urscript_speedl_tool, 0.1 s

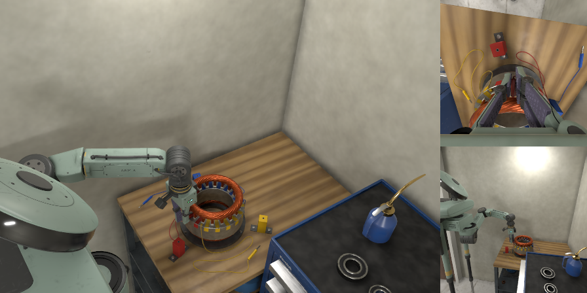R -60 1076 860, 5 100 4, -64 0 77, 8. Base. Camera 1989, 3 67 74, 100 -5 0

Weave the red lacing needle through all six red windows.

speedl(in_tool([0.000, 0.000, 0.000, 0.00, 0.00, 0.00]), a=5)
rq_move(207)
set_base([0.000, 0.000, 0.00])
